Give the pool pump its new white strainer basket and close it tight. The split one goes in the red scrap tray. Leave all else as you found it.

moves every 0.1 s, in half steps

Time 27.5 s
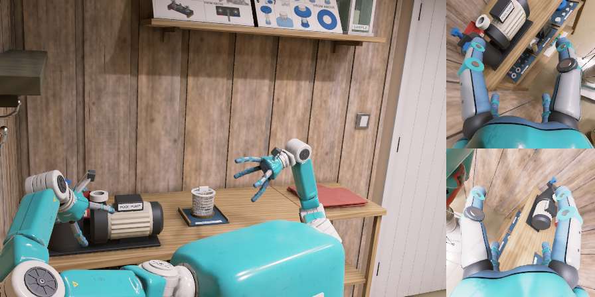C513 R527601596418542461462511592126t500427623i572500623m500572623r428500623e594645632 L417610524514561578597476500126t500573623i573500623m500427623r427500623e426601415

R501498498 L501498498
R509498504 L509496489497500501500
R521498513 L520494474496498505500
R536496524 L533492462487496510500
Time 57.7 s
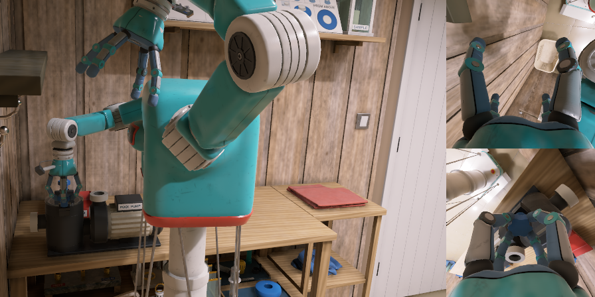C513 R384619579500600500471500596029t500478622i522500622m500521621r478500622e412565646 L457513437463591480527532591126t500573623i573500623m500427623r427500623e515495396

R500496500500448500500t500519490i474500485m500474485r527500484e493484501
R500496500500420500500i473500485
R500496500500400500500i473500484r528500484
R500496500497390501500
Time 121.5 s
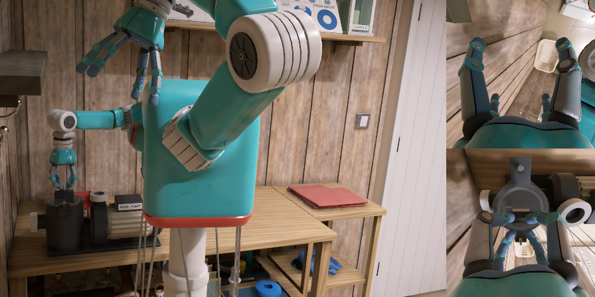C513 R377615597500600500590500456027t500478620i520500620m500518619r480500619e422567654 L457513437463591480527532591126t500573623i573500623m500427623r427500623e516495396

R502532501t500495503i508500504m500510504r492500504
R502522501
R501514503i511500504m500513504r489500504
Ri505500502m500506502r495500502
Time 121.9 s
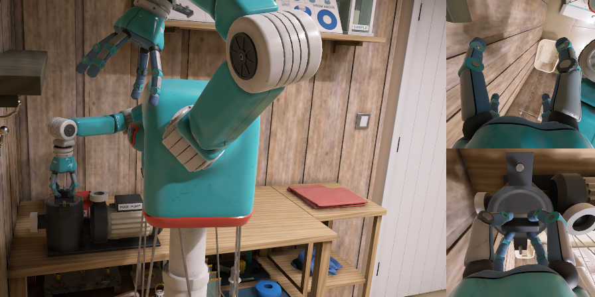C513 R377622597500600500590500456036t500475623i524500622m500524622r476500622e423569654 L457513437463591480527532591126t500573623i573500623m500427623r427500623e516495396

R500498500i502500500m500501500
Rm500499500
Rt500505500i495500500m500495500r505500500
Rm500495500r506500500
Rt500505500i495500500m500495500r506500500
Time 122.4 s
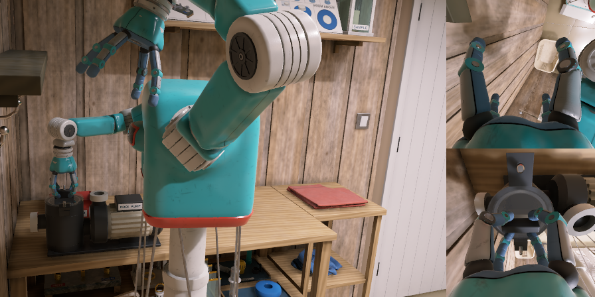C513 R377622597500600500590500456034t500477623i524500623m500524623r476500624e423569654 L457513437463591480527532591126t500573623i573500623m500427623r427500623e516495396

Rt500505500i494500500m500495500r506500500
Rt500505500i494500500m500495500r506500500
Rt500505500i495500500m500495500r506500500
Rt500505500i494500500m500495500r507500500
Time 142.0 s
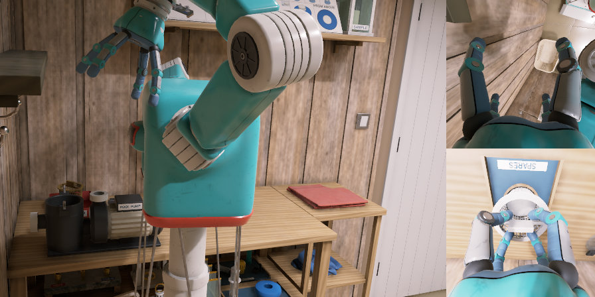C513 R490641684500600500407500538038t500474623i526500623m500526623r474500623e457524671 L457513437463591480527532591126t500573623i573500623m500427623r427500623e516495396

hold
Rt500505500i495500500m500495500r506500500
Rt500505500i495500500m500494500r506500500
Rt500505500i495500500m500495500r506500500
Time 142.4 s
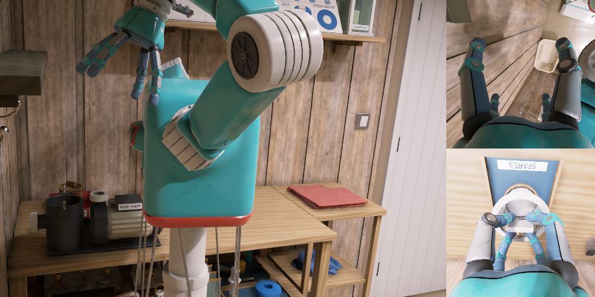C513 R490641684500600500407500538027t500480623i520500623m500520623r481500624e457524671 L457513437463591480527532591126t500573623i573500623m500427623r427500623e516495396

Rt500505500i495500500m500494500r506500500
Rt500505500i495500500m500494500r506500500
Rt500505500i495500500m500494500r506500500
Rt500500499i495500499m500494499r501500499
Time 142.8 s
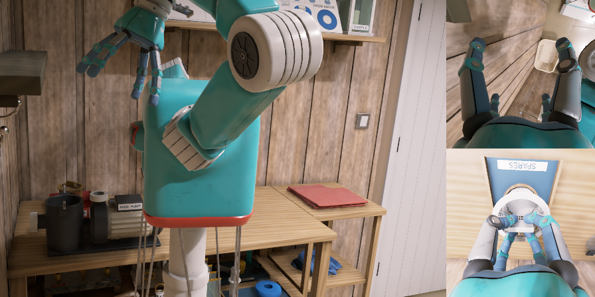C513 R490641684500600500407500538017t500485624i516500624m500515624r486500624e457524671 L457513437463591480527532591126t500573623i573500623m500427623r427500623e516495396

Rt500506497i492500496m500491496r509500495
Rt500516491i479500487m500478486r524500485
Rt500525484i468500475m500467474r534500473
R500494500t500526481i466500471m500465470r536500469
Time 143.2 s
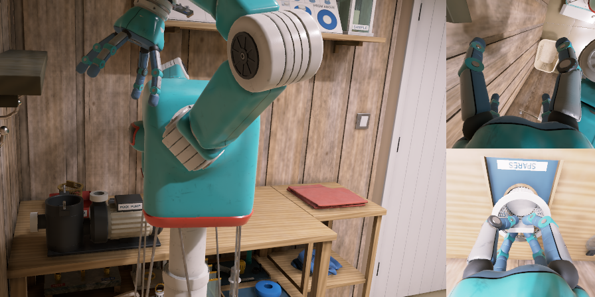C513 R490641684500600500407500538011t500487623i513500622m500512623r488500623e457524671 L457513438463591480527532591126t500573623i573500623m500427623r427500623e516495396

R500486500t500525482i467500473m500466472r535500470
R500472500500502500500m500467472
R500456500
R500434500500510500500
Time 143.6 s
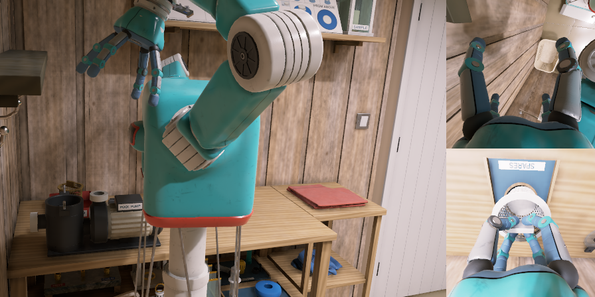C513 R490636684500600500408500538010t500488622i512500622m500511622r489500623e457519670 L457513438463591480527532591126t500573623i573500623m500427623r427500623e516495396

R499412502500524500500
R500404500500532500500
R498412499500532500500
R498430499500524500500e495444470
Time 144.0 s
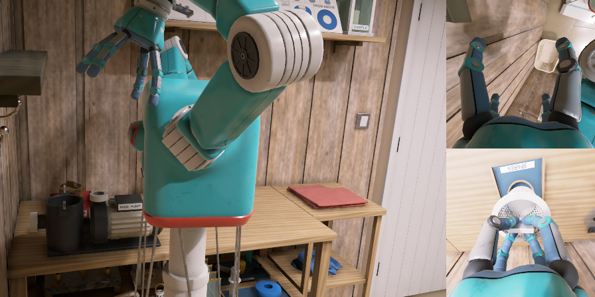C513 R490617684500600500417500556010t500488622i512500622m500511622r489500623e455504663 L457513437463591480527532591126t500573623i573500623m500427623r427500623e516495396

R500450500500514500500
R500470500500506500500
R500486500
hold
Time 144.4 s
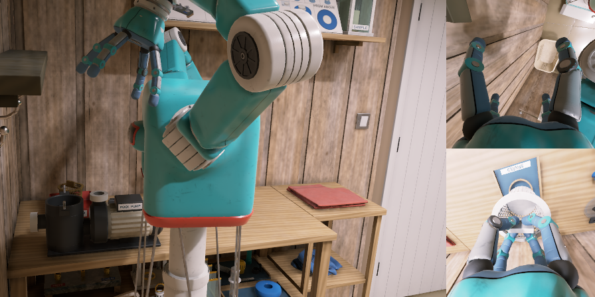C513 R490610684500600500421500562010t500488622i512500622m500511622r489500623e455498660 L457513437463591480527532591126t500573623i573500623m500427623r427500623e516495396

hold
hold
hold
B496500504
B484500516
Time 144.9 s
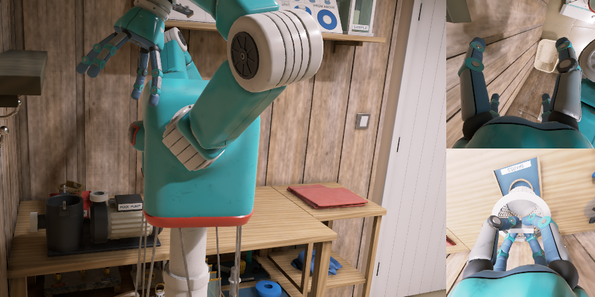C513 R490610684500600500421500562010t500488622i512500622m500511622r489500623e455498660 L457513438463591480527531591126t500573623i573500623m500427623r427500623e517495396

B469499534
R510500502 B457498553
L520494504 B451499560
B452499563
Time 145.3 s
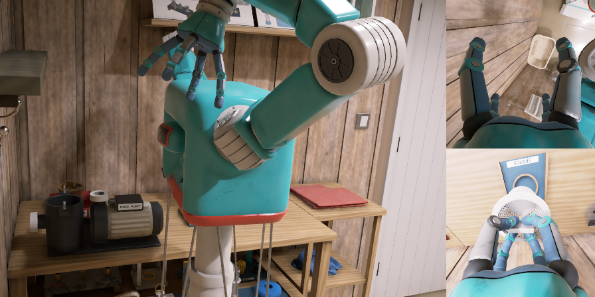C513 R493610690500600500415500553010t500488622i512500622m500511622r489500623e460498661 L487513441465590476517532593126t500573623i573500623m500427623r427500623e544495404

R493496497 B459499561
B472497541
R499498502 B487496519
Ri468499475r535499471 L492498503
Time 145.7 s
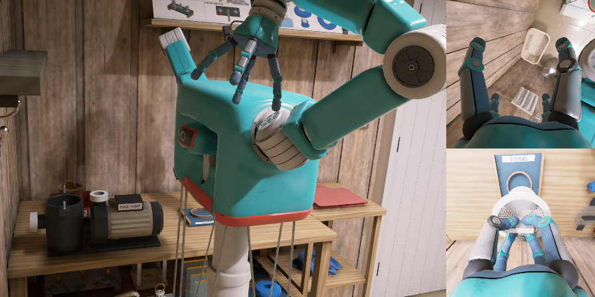C513 R487610690500600500410500544010t500488622i512500622m500511622r489500623e457498658 L506513441467590472508532594126t500573623i573500623m500427623r427500623e571495412

R494496498
R497496497 L492500494
L503498499
hold
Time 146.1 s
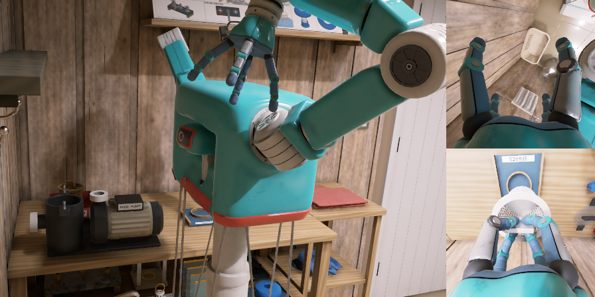C513 R487610689500600500410500544010t500488622i512500622m500511622r489500623e457498658 L505513441468591472508532595126t500573623i573500623m500427623r427500623e571495412

hold
hold
hold
hold
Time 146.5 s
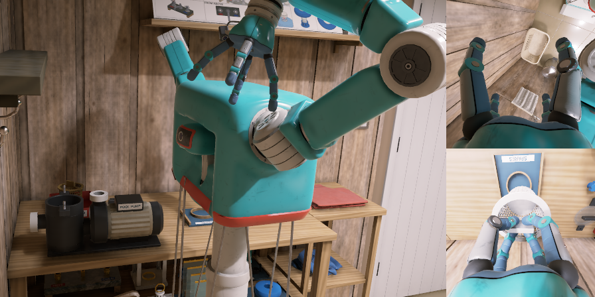C513 R486610689500600500410500544010t500488622i512500622m500511622r489500623e457498658 L505513440468591472508532595126t500573623i573500623m500427623r427500623e571495412

R481494499i468499475m499467472r534499471 B500500500
R455492494502500501500i468499475m499467472r534499471
R426486486506500500500i468499475m499467472r535499471
R406482482513500501500i468499475m499467472r535499471
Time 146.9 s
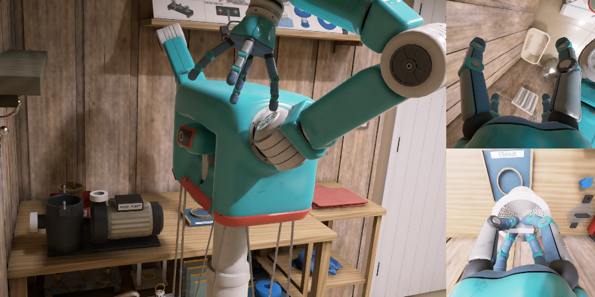C513 R474608687500600503410498544010t500488622i512500622m500511622r489500623e456494654 L505513441468591472508532595126t500573623i573500623m500427623r427500623e571495412

R394482480517500505500i468499475m499467472r534499471
R390482478520498508500i468499475m499467472r534499471
R387482475523498512500i468499475m499467472r534499471
R389480471524498514500i468499475m499467472r534499471
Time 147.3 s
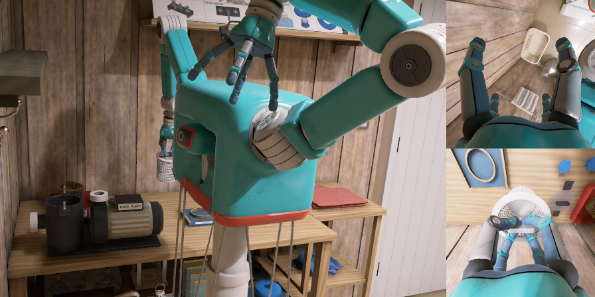C513 R453605683494598517411487543010t500488622i512500622m500511622r489500623e457485647 L505513441468591472508532595126t500573623i573500623m500427623r427500623e571495412

R389478465520498519500i468499475m499467472r534499471e568486513
R393478460516498520500i468499475m499467472r534499471e560502523
R396478454511498520500i468498475m499467472r534499471e531510519
R398478449504498517500i468498475m499467472r534499471e505512513
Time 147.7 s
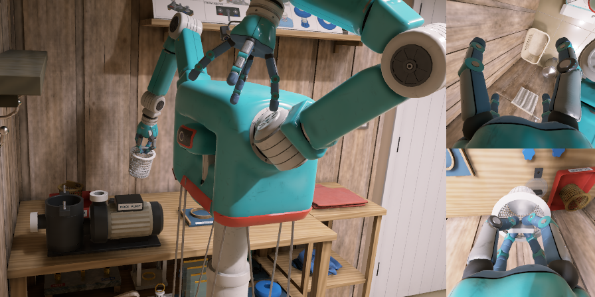C513 R426600672479593529414468539010t500488622i512500622m500511622r489500622e468484650 L505513441468591472508532595126t500573623i573500623m500427623r427500623e571495412

R401478441498498514500i468498475m499467472r534498471
R404478434495498513500i468498475m499467472r534498471
R413476427493496512500i468498475m499467472r534498471
R420476421491496511500i468498475m499467472r534498471
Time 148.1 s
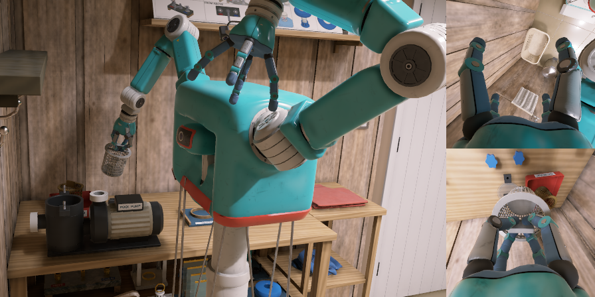C513 R408596659471592525416462539010t500488622i512500622m500511622r489500622e465487652 L505513441468591472508532595126t500573623i573500623m500427623r427500623e571495412

R423476414487496505500i468498475m499467472r534498471
R427476411486498498500i468498475m499467472r534498471
R433478407482498490500i468498475m499467472r534498471
R439480403481498483500i468498475m499467472r534498471
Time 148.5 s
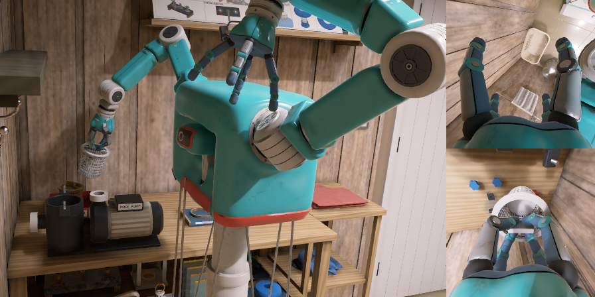C513 R391591636473595513414470542010t500488622i512500622m500511622r489500622e458496657 L505513441468591472508532595126t500573623i573500623m500427623r427500623e571495412

R445482399481498479500i468498475m499467472r534498471
R452486396484500476500i468498475m499467471r534498471
R458490394487500473500i468498475m499467471r534498471e404656506
R463494391491500475500i468498475m499467472r534498471e393646471
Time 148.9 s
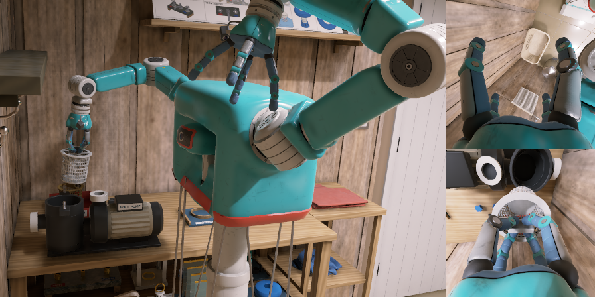C513 R381589613492600501411492544010t500488622i512500622m500511622r489500622e442523662 L505513441468591472508532595126t500573623i573500623m500427623r427500623e571495412

R471506399497500481500i468498475m499467472r534498471e407608453
R478518417500500489500i468498475m499467472r534498471
R488526450500500496500i468498475m499467472r534498471
R498528480i468498475m499467472r534498471
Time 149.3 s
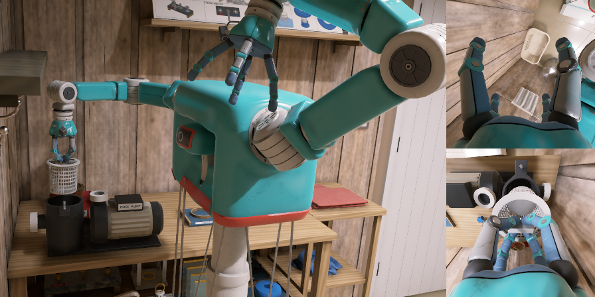C513 R377593597500600500410499544010t500488622i512500622m500511622r489500622e426541652 L505513440468591473508531595126t500573623i573500623m500427623r427500623e571495412

R502518496i468498475m499467472r534498471
Ri468498475m499467472r534498471
Ri468498475m499467472r534498471
Ri468498475m499467472r534498471
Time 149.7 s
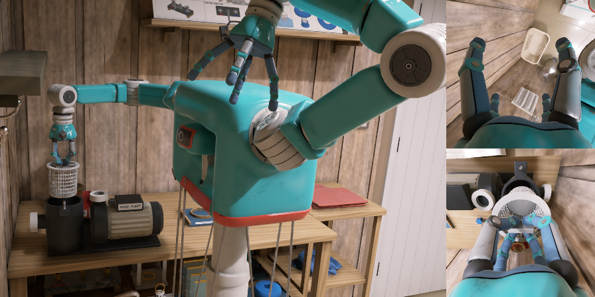C513 R377595597499600500410499544010t500488622i512500622m500511622r489500622e426543652 L505513441468591472508532595126t500573623i573500623m500427623r427500623e571495412

R502500501i468498475m499467472r534498471
R502516501i468498475m499467472r534498471
R503534499501500498500i468498475m499467472r534498471
R501556498i468498475m499467472r534498471
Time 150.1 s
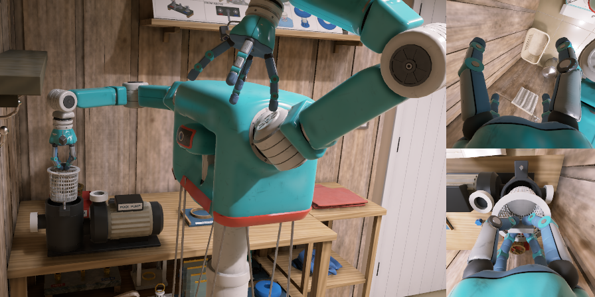C513 R377600597500600500410500544010t500488622i512500622m500511622r489500622e426544652 L505513441468591472508532595126t500573623i573500623m500427623r427500623e571495412

R501572498498500499500i468498475m499467472r534498471
R502582501498500499500i468498475m499467472r534498471
R502582501i468498475m499467472r534498471
R502570501i468498475m499467472r534498471
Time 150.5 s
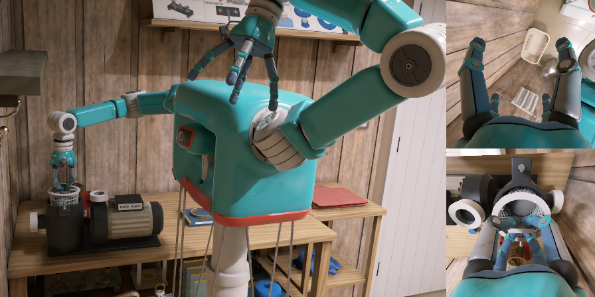C513 R377618597501600500410501544010t500488622i512500622m500511622r489500622e426553650 L505513441468591472508532595126t500573623i573500623m500427623r427500623e571495412

R502554501i468498475m499467472r534498471
R502542501i468498475m499467472r534498471
R500534500i468498475m499467472r534498471
R500530500i468498475m499467472r534498471
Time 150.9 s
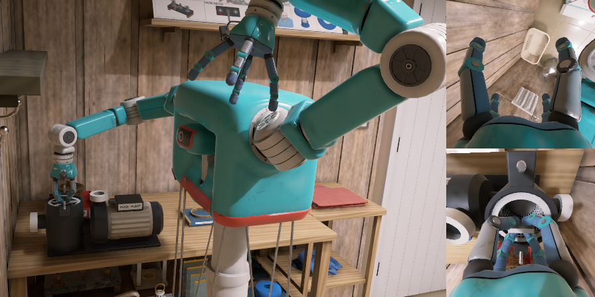C513 R377628597501600500410500544010t500488622i512500622m500511622r489500622e426559649 L505513441468591472508532595126t500573623i573500623m500427623r427500623e571495412

R502528501i468497475m499467472r534498471
R503522499i468497475m499467472r534498471
R500518500i468497475m499467472r534498471
R500514500i468497475m499467472r534498471
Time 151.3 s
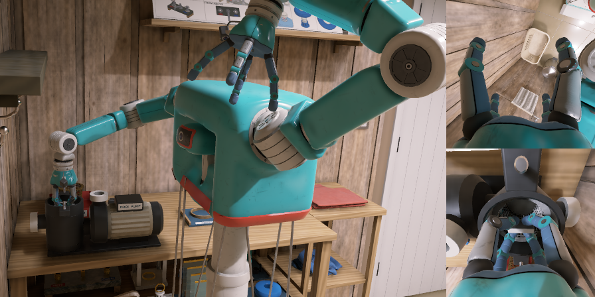C513 R377633597501600500410500544010t500488622i512500622m500511622r489500622e426562648 L505513441468591472508532595126t500573623i573500623m500427623r427500623e571495412

R500510500t500525482i468497475m499467472r534498471
Ri468497475m499467472r534498471
Ri468497475m499467472r534498471
Ri468497475m499467472r534497471
Ri469497475m499467472r534497471
R502504501t500520487i475498483m499473481r528498480
Rt500507497i491499496m499490495r511499495
Rt500499500i501500500m500501500r499500500
R502504501t500498500i502500500m500502500r498500500
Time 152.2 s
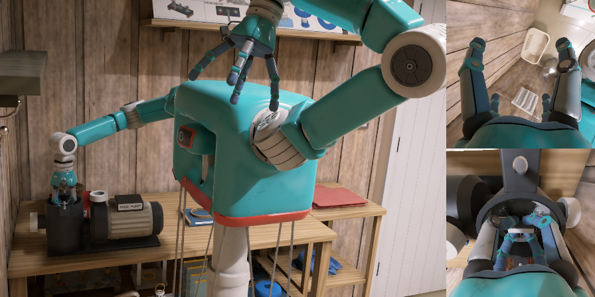C513 R377634597500600500410500544014t500486623i514500622m500513623r487500623e426562648 L505513441468591472508532595126t500573623i573500623m500427623r427500623e571495412

R502502501t500497499i502500499m500502499r497500499
R502484501t500496500i503500500m500503500r497500500
R502460501t500487500i513500500m500514500r485500500
R501434503499500502500t500485500i516500501m500516500r483500500
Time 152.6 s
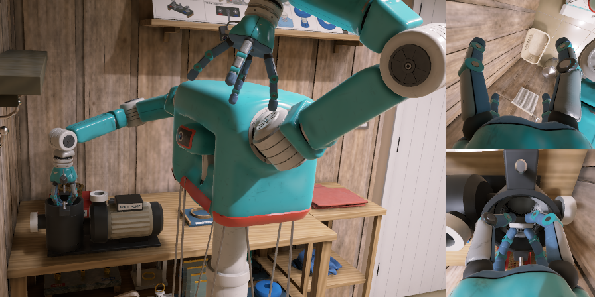C513 R377629597500600500410500544030t500477623i521500622m500521623r479500623e426560648 L505513441468591472508532595126t500573623i573500623m500427623r427500623e571495412

R505422513496500505500t500491500i510500501m500511500r489500500
R512432544488500512500t500498501i504500501m500504501r496500501
R520454578483500519500e568412570
R527474596482500527500i499500500r501500500e586386568
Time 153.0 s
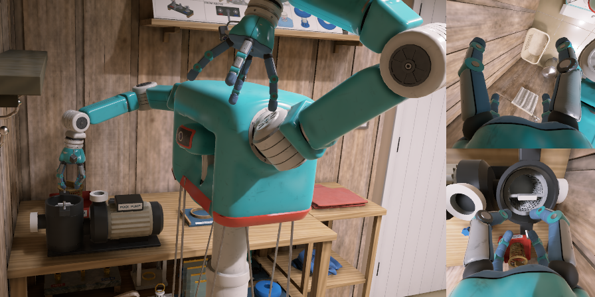C513 R380616609489599491411494544043t500472623i528500623m500528623r472500624e435546659 L505513441468591472508532595126t500573623i573500623m500427623r427500623e571495412

R529488601482500532500e586372549
R529498601486500533500e565360516
R527502602491502533500
R524510603499502523500
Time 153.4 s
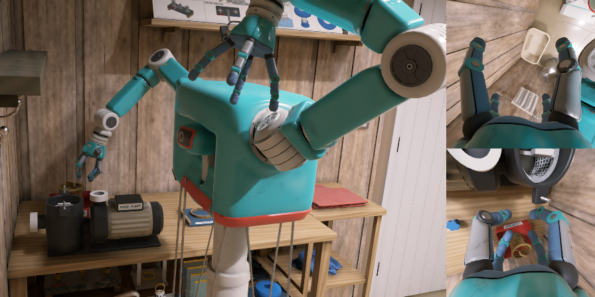C513 R385616631466592484414476546042t500472623i528500623m500528623r472500623e449517664 L505513441468591472508532595126t500573623i573500623m500427623r427500623e571495413

R523522601505502513500
R521534600508502508500
R522544598509502504500
R521544589510502498500
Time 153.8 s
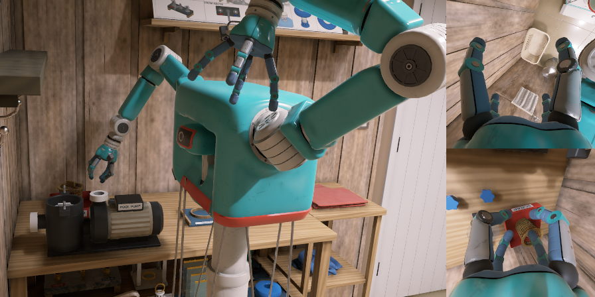C513 R390625653461592490416470545042t500472623i528500623m500528623r472500623e450514663 L505513441468591472508532595126t500573623i573500623m500427623r427500623e571495413

R518540581510502491500
R516540580511502483500
R518544588512500470500
R517548594509500463500
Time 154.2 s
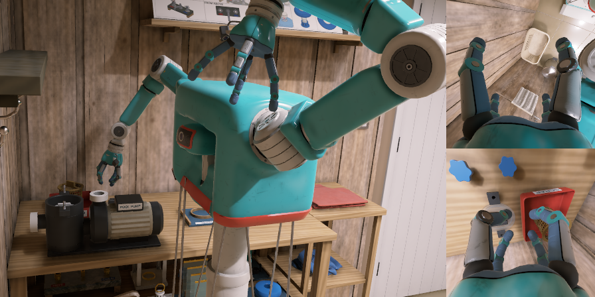C513 R394634672477597498412480544042t500472623i528500623m500528623r472500623e450523666 L505513441468591473508531595126t500573623i573500623m500427623r427500623e571495412

R517550594505500461500
R517552583504500465500
R514554566502500475500
R509550545501500487500
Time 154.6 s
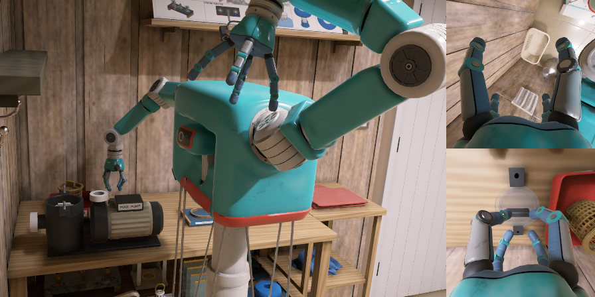C513 R398647688499600499410500544042t500472623i528500623m500528623r472500623e449543668 L505513441468591473508532595126t500573623i573500623m500427623r427500623e571495412

R505538524502500494500
R503524508
R501510503
hold
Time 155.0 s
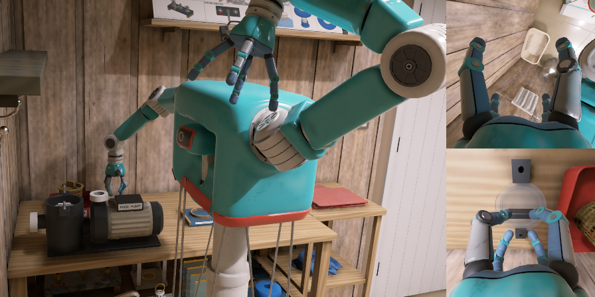C513 R398652690501600500410501544042t500472623i528500623m500528623r472500623e448551666 L505513441468591472508532595126t500573623i573500623m500427623r427500623e571495412

hold
hold
R500512500499500502500t500501500i499500500m500499500r501500500
R499528502
R499538502
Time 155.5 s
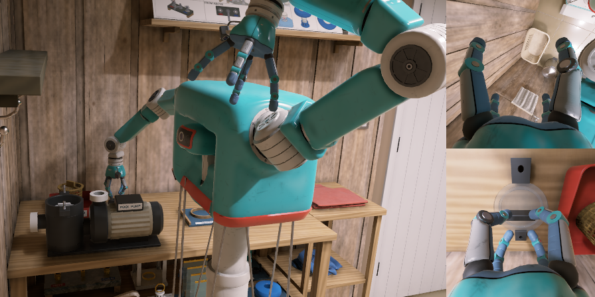C513 R398655690500600500410500544041t500473623i527500623m500527623r473500623e448554666 L505513441468591472508532595126t500573623i573500623m500427623r427500623e571495413

R499540502
R500534500
R501522498
R501510498
